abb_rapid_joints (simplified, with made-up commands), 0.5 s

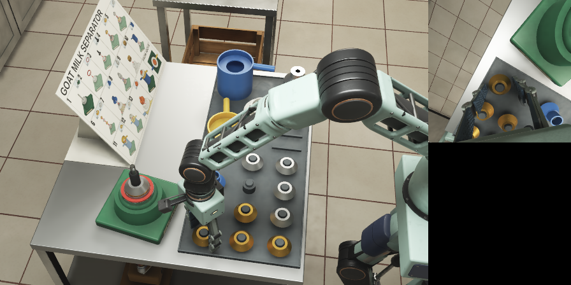R joints -21 44 -16 99 17 40 -49, 533 83 895, -1 0 -100, 71 -70 0, 69. Torso joints 412. Base. Camera 391 713 2028, 11 -62 -78, -99 -16 -2
MoveAbsJ [-21.0,43.6,-15.6,99.3,16.8,39.8,-49.0], v10, fine, tool0;
g_MoveTo 69.1;
Set_torso [411.6];
Set_base [0.0,0.0,0.0];

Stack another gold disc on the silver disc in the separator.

MoveAbsJ [-21.0,43.7,-15.6,99.2,16.9,39.8,-48.6], v10, fine, tool0;
g_MoveTo 53.1;
Set_base [-0.2,-0.1,0.0];
